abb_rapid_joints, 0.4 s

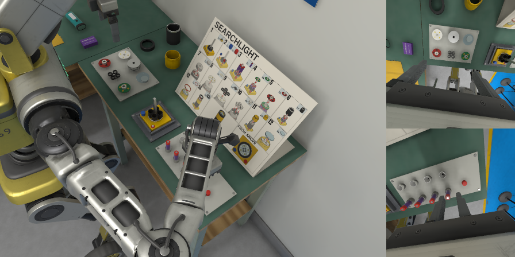R joints 93 79 -98 127 -93 85 -136, 332 -310 80, 0 0 -100, 7 -100 0, 27. L joints 115 63 -90 133 -67 98 -108, 295 215 216, 0 0 -100, 0 -100 0, 110. Torso joints 358. Base. Camera 89 -610 860, 32 46 -83, 87 -49 6
T_ROB_R: MoveAbsJ [92.9,79.0,-98.2,127.0,-92.7,85.4,-135.6], vmax, fine, tool0;
T_ROB_R: g_MoveTo 27.0;
T_ROB_L: MoveAbsJ [114.5,63.3,-89.8,133.1,-66.7,98.3,-108.3], vmax, fine, tool0;
T_ROB_L: g_MoveTo 110.0;
Set_torso [358.3];
Set_base [0.0,0.0,0.0];

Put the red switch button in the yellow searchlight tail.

T_ROB_R: MoveAbsJ [88.9,82.5,-99.6,120.6,-95.6,80.9,-147.8], vmax, fine, tool0;
